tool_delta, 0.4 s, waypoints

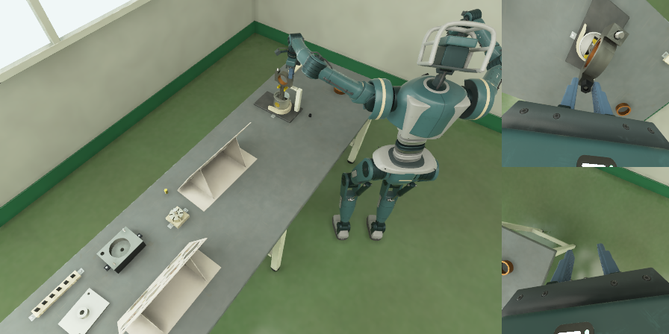R 1122 1081 1665, 0 93 37, 100 1 -1, 44. L 209 1124 1441, 0 100 0, 35 0 94, 27. Base. Camera 1409, -1 81 59, 100 1 0

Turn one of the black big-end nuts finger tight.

R500500500 L500500500500500401500
